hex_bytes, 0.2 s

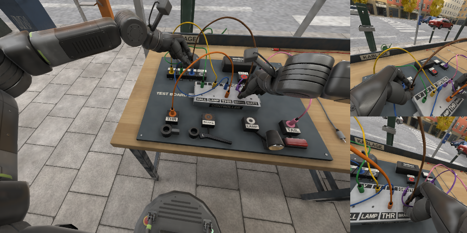R 232 354 342, -26 95 17, 50 -2 87, 0, tips 15 37 124, 16 58 126, 6 44 67, -10 40 59, -21 39 54. L 49 290 444, 63 74 -22, -33 0 -94, 1, tips 15 -36 125, 16 -59 127, 7 -44 65, -10 -42 59, -21 -41 53. Base. Camera 420, -2 82 57, 100 2 0

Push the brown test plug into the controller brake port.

7EC7FF8327FB8097FEFEC8008008008008008008008017EE7FF8067F07FE8077F3800800800800800800FFF800800800800800800800800800800800800800800800800800800
